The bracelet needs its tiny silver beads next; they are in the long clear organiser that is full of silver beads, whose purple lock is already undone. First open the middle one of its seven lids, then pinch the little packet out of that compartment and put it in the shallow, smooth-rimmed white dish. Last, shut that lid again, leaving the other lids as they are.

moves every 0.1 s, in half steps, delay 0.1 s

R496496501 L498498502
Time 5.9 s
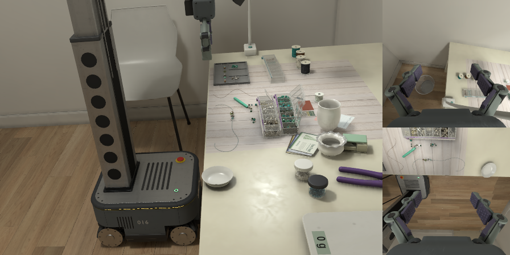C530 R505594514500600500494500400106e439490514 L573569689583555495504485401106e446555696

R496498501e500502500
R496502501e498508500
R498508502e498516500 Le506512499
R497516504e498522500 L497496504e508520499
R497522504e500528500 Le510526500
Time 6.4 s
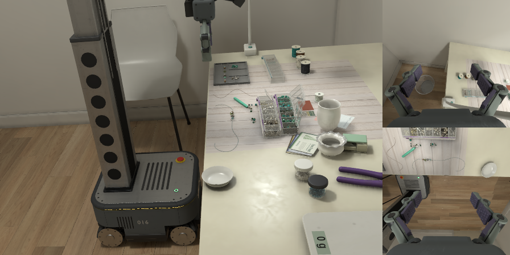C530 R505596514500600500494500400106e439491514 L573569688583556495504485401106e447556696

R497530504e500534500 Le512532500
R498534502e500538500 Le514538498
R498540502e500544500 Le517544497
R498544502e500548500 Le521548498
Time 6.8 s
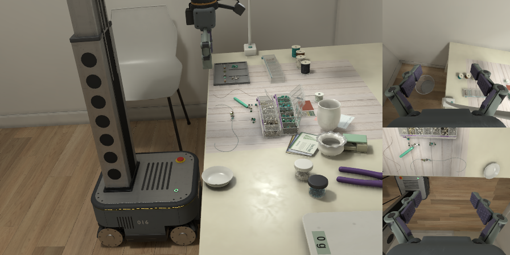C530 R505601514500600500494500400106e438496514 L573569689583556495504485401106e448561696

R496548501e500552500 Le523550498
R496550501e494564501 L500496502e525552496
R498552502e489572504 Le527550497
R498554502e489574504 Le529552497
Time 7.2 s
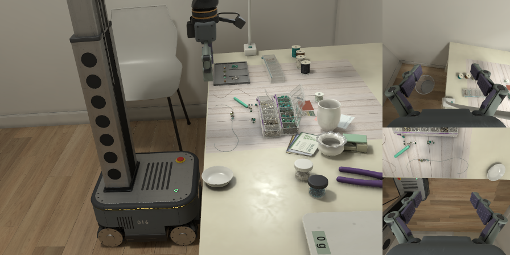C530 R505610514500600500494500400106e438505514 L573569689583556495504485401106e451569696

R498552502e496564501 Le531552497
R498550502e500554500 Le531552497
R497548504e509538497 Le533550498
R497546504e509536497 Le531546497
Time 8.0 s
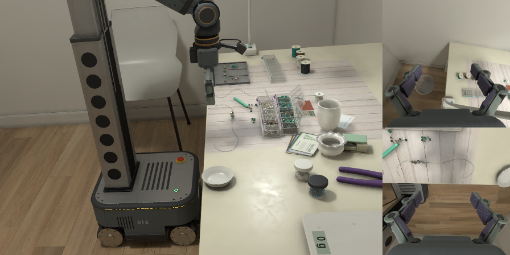C530 R505626514500600500494500400106e439521514 L573569688583555495504485401106e461585695

R496516501e498520500 Le513516498
Re498514500
hold
hold
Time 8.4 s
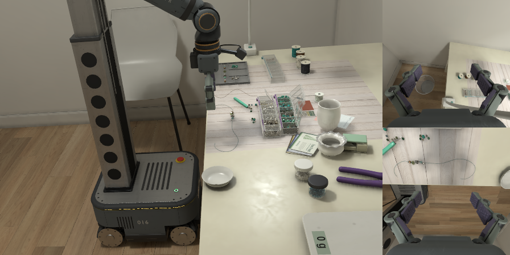C530 R505629514500600500494500400106e439525514 L573569689583556495504485401106e463589695

hold
R495498503
R495502507500500498500
R495510515501500496500
R494520523499500494500
R496530536500500490500
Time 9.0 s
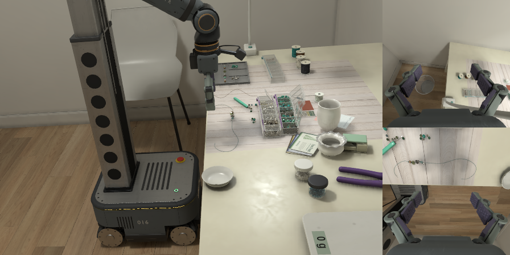C530 R505630515500600500494500400106e438526514 L573569689583556495504485401106e463589696

R502536549498500487500 L498498502
R509540563499500484500
R521540575498502479500
R534536585498504475500
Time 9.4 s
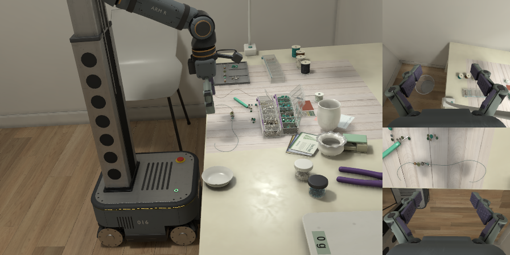C530 R505636522507600500494500400106e431539518 L573569689583556495504485401106e463589695

R547528591497508471500
R559516595495510469500
R566502597495512469500
R569488593495514469500
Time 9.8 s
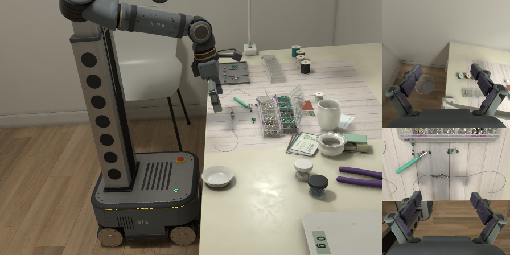C530 R512642536521598498491500400106e424559529 L573569689583556495504485401106e463589695

R568478585495518469500
R564470574495518471500
R556466561496518475500
R544468548497514481500
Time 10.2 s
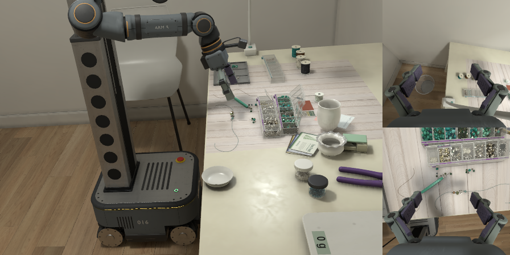C530 R524639550537593492482499402106e423575547 L573569689583556495504485401106e463589695

R533472534498512486500
R519482522
hold
hold
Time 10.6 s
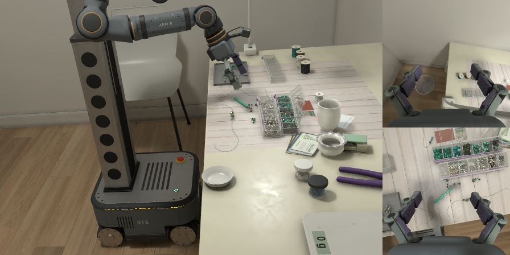C530 R531635557544589488474500403106e424582557 L573569689583556495504485401106e463589695

R500498502500500498500
hold
hold
hold
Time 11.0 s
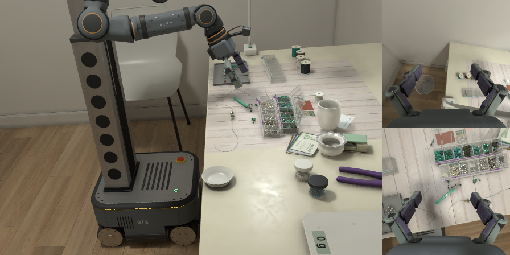C530 R531635557545588488474500403106e424582558 L573569689583556495504485401106e463589695

hold
hold
R496496501
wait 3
R500500500500500500460
R504508501500500500460
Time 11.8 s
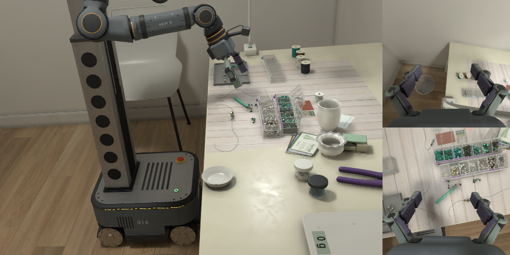C530 R531634557545588488474500403106e424582558 L573569689583556495504485401106e463589695

R508518499500500500460
R512532500500500500460
R516542499500500500460
R518550499500500500460
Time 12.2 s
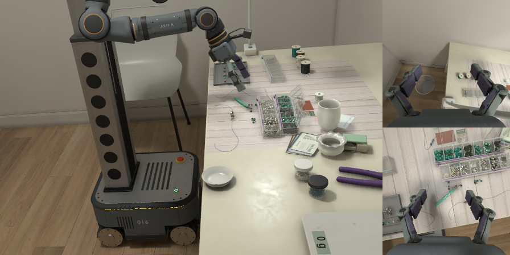C530 R532637557545588488474500403082e425583560 L573569689583556495504485401106e463589695

R520548499498500500463
R518544501
R516534501
R514526500
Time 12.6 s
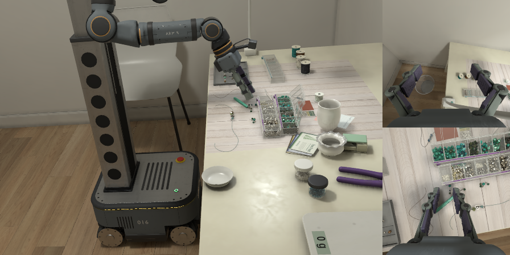C530 R536646557545588488474500403031e429586565 L573569689583556495504485401106e463589695

R512516500500502498483
R508508499
hold
R500500500500500500500
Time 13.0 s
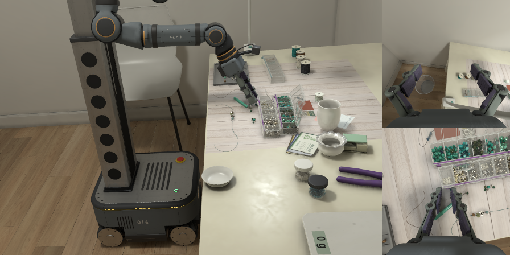C530 R538649557545588487473500404018e432587567 L573569689583556495504485401106e463589695

R498500500500500500511
hold
hold
hold
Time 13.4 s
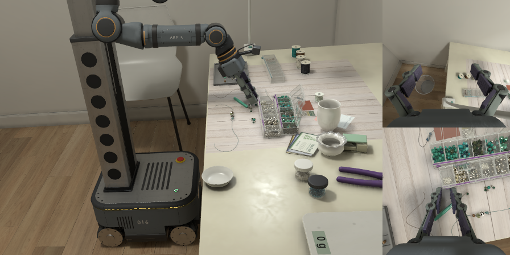C530 R538650556545588487473500404024e432587567 L573569689583556495504485401106e463589695

hold
R492490501
R484482501500498500486
R477474494494492499500
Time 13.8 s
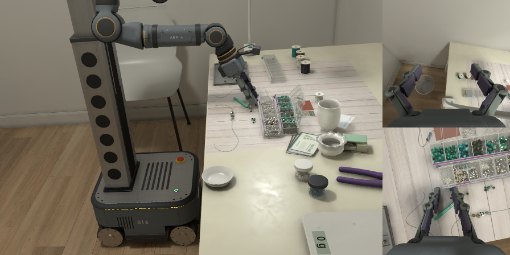C530 R538650556545588487473500404028e432587567 L573569689583556495504485401106e463589695

R474472485485482495500
R477476472473466493500
R483484458463454490500
R487492449455444488500
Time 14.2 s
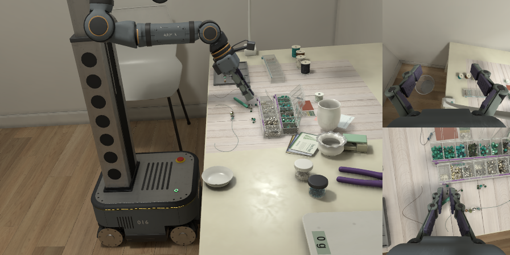C530 R534645554548586485482493402015e426585563 L573569689583556495504485401106e463589695

R491494446449440487500
R490494443447438487500
R492492444447438487500
R492494444447438487500
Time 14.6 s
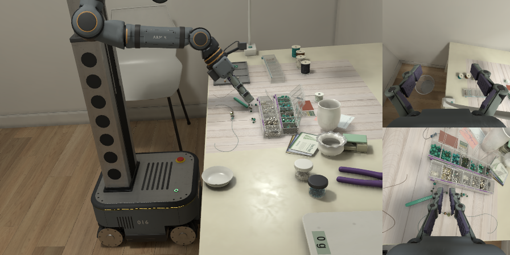C530 R533645545559578481513467407014e420580555 L573569689583556495504485401106e463589695

R495496446447438487500
R499502447448438485500
R505504450450438485500
R508506457455444488500
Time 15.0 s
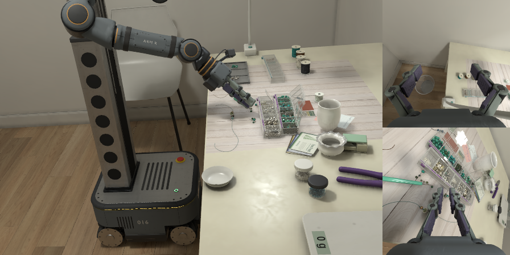C530 R532644536571568483540440431014e417573547 L573569689583556495504485401106e463589695

R510506463461454489500
R509504473471466493500
R507502481481478495500
R502500490489488496500
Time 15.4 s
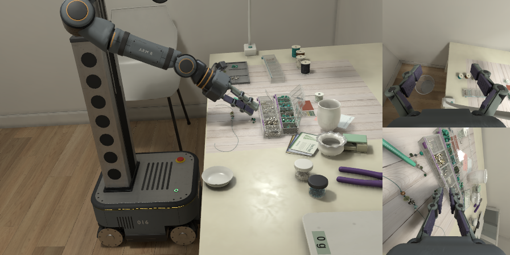C530 R534646529579560490552425460015e418571543 L573569689583556495504485401106e463589695

hold
hold
hold
hold
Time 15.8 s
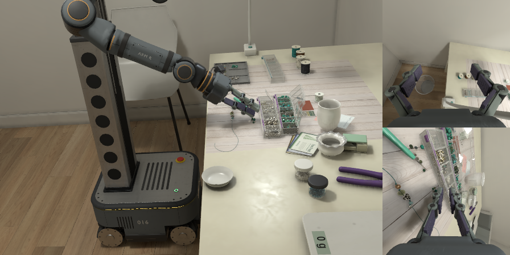C530 R534646528581558491553422466014e419571543 L573569689583556495504485401106e463589695

R506502501500500502500
R512508500
R518510499
R518510499
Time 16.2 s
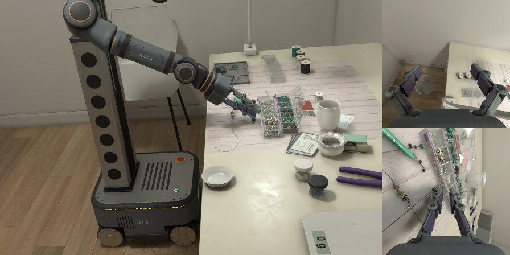C530 R535647528580559491553422466015e420572543 L573569689583556495504485401106e463589695

R516506499
R510502500504500501500
R504498499512500502500
R500498500524500502500
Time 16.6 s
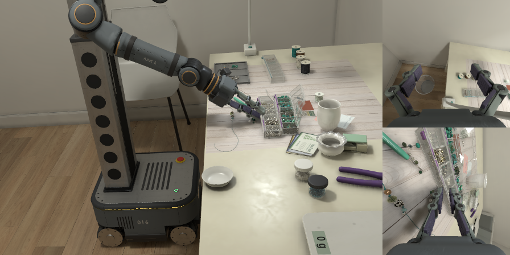C530 R538648527580559492553423465015e423574545 L573569689583556495504485401106e463589695

R500500498534500504500
R500500498540500503500
R501500496542500503500
R501500496538500503500
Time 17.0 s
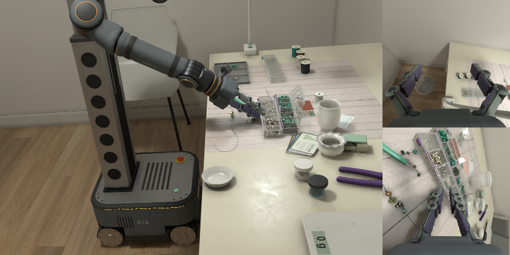C530 R538648527579561504555431452015e425572542 L573569689583555495504485401106e463589695

R501502496526502502497
R500502498511500504508
R500500500493500505500
R500498502479498504500
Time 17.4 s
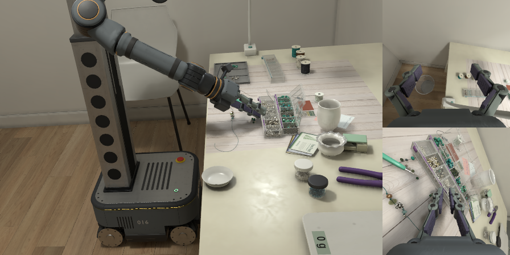C530 R539648527579560512555439443013e427571540 L573569689583555495504485401106e463589695

R501492504467496504500
R503486509461494505500
R506480511457492505500
R510474512455494502500
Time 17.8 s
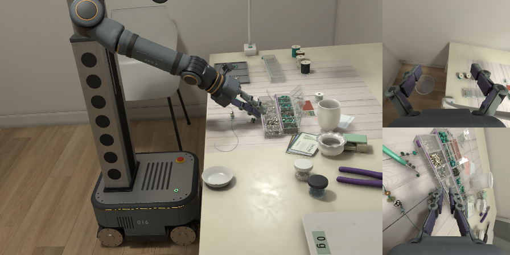C530 R539647527577564502559432456013e426571541 L573569688583556495504485401106e463589695

R512470510461494501500
R517468509467496500500
R523466506478498500500
R530466503487498502500
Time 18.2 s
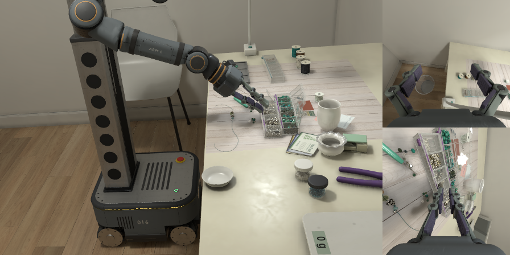C530 R541643529576565491561425474013e424572542 L573569689583556495504485401106e463589695

R536468500492492509500
R542472501494486513500
R546478502495482517500
R546484502495482519500
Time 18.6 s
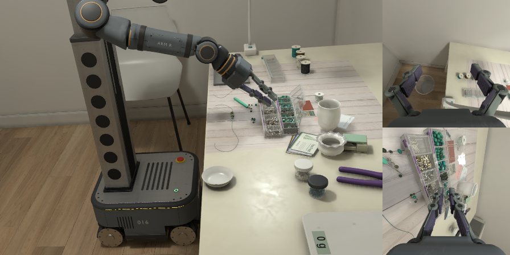C530 R548638529573568491566427481013e428573542 L573569689583556495504485401106e463589695

R538490503495484517500
R528492503496488513500
R510492504498492514500
R493488503499496516497
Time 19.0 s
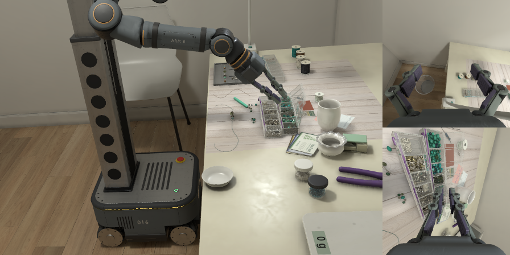C530 R554637529566575495574434488013e437575543 L573569689583556495504485401106e463589695

R479482504499496528500
R471480505499496540500
R469494503499494553500
R471514501500494561500
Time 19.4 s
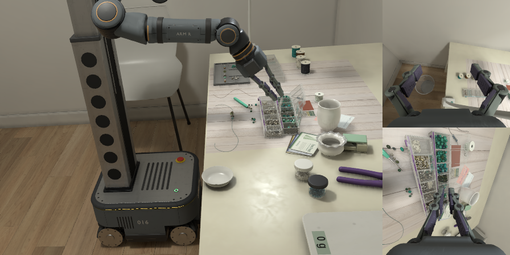C530 R551635529553585497584447491010e440574541 L573569689583555495504485401106e463589695

R477528502499494563500
R481530505500494557500
R484524507500496545500
R489516506500498533500
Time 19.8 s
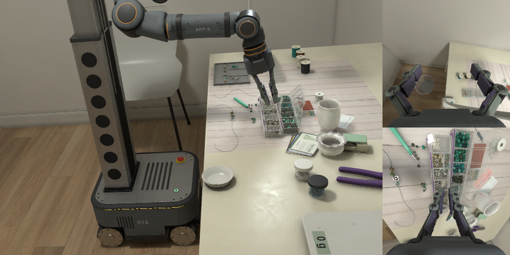C530 R548639529523597499597477494010e454576546 L573569689583556495504485401106e463589695

R491506505
hold
hold
hold
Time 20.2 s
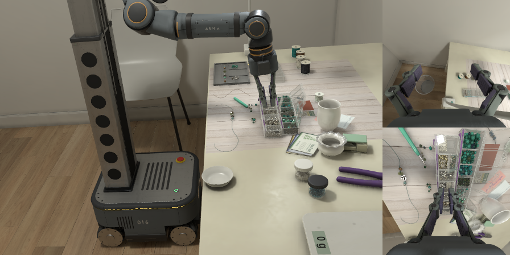C530 R547641530512599499599488494010e461577550 L573569689583556495504485401106e463589695

hold
R502508500500502500500
R502516500500504500500
R504524501500506500500
R502526502500506500500
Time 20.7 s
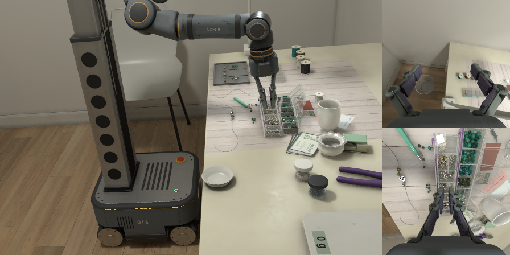C530 R547643529512599499599488493010e462577551 L573569689583556495504485401106e463589695

R502526502
R502522502
R502518500
R500516500
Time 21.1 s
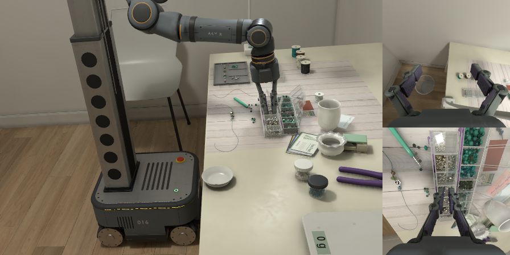C530 R548647530512599499599488491010e464577552 L573569689583556495504485401106e463589695

R500512502
R500510502
hold
hold
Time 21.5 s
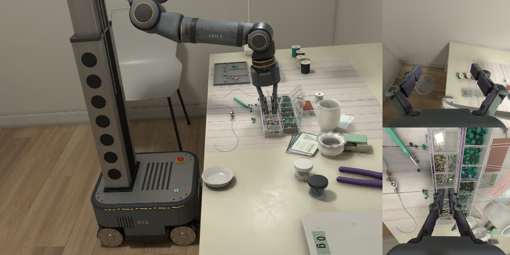C530 R548650529512599499599488491010e465577553 L573569689583556495504485401106e463589695

hold
R498500502500500500490
hold
hold
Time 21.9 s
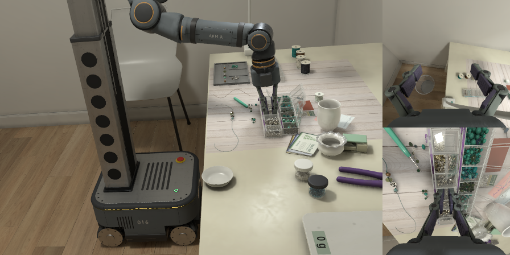C530 R548650530512599499599488491007e465577554 L573569689583556495504485401106e463589695

hold
hold
hold
R498496502
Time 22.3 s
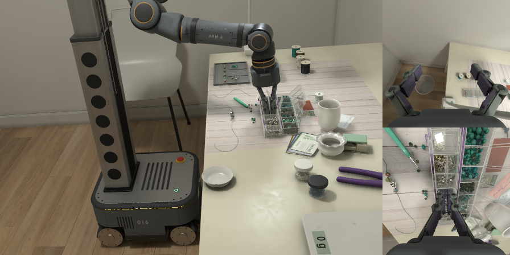C530 R548650530512599499599488491002e465577554 L573569689583556495504485401106e463589695

R498492502
R496486501
R496478501
R496470501
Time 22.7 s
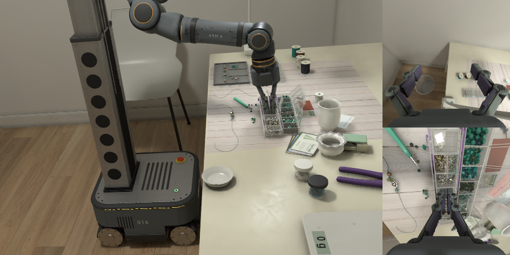C530 R548649530512599499599488491002e465577553 L573569689583556495504485401106e463589695

R494466501
R491462503500500498500
R487458502499500494500
R482454501500500490500
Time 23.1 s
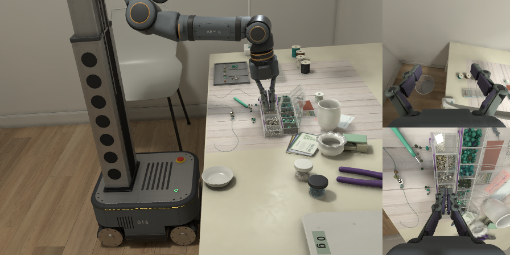C530 R547644530512599499599488491002e462577551 L573569689583556495504485401106e463589695

R481456503500500490500
R483464503499500492500
R489478502501500494500
hold
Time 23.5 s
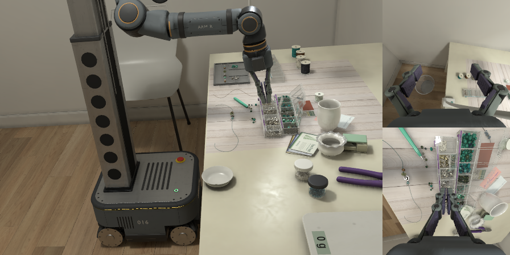C530 R544637530518598498598482491002e455576547 L573569689583555495504485401106e463589695

R498494502
hold
hold
hold
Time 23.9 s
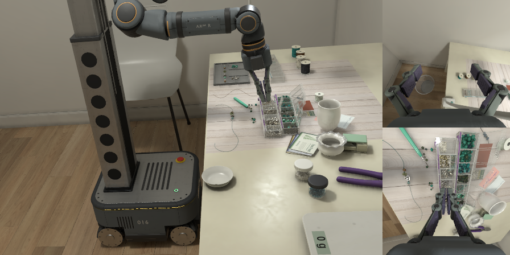C530 R544637530519598498598481491002e454576546 L573569689583556495504485401106e463589695

hold
R494494497498504500500
R489490492496508497500
R479482482494518497500
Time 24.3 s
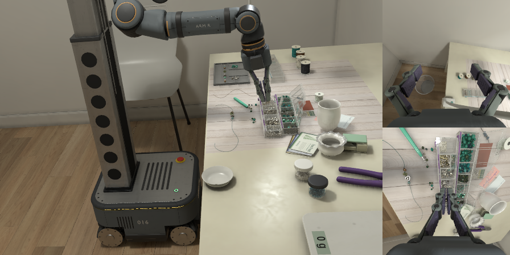C530 R544636530519598498598481490002e453576546 L573569689583556495504485401106e463589695

R469474470491528494500
R457466458489540494500
R448458448485548491500
R444458439484554489500
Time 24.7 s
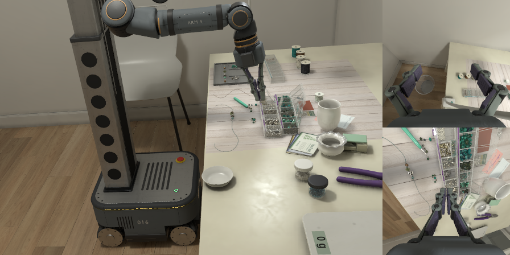C530 R539632524520597489594477474002e447573541 L573569689583556495504485401106e463589695

R443462433484556489500
R446472424482558487500
R451482418482558485500
R455494411481558482500
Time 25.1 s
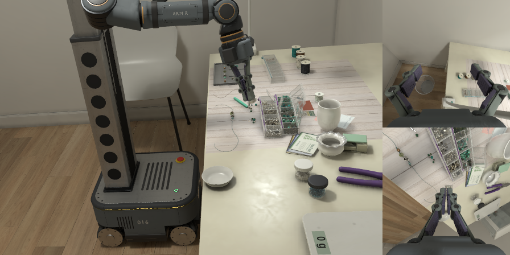C530 R530627513521594473580468449002e438563531 L573569689583556495504485401106e463589695

R457500407481558482500
R456504405479558482500
R456504405479558482500
R456504405477558480500
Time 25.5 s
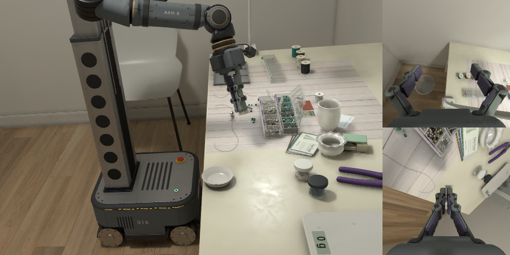C530 R522627497518588456555454430002e434556526 L573569689583556495504485401106e463589695

R456504405479558480500
R454512405479558482500
R454520405479556482500
R453536411480552484500
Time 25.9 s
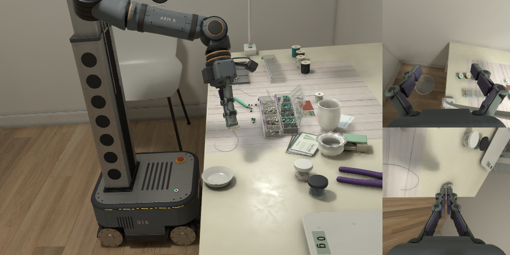C530 R515629481510581442525441423002e433556526 L573569689583556495504485401106e463589695

R456546417482546485500
R459550432486538487500
R463546445488530490500
R472536461491520492500
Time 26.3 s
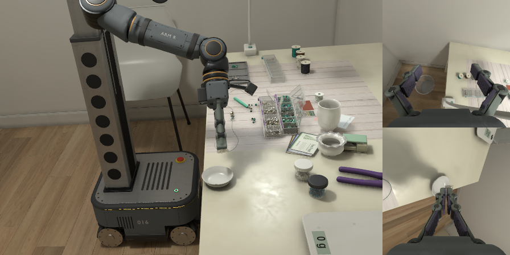C530 R508637467500575433500433425002e437563531 L573569688583556495504485401106e463589695

R480526474495514495500
R490512488496508497500
hold
R498498502
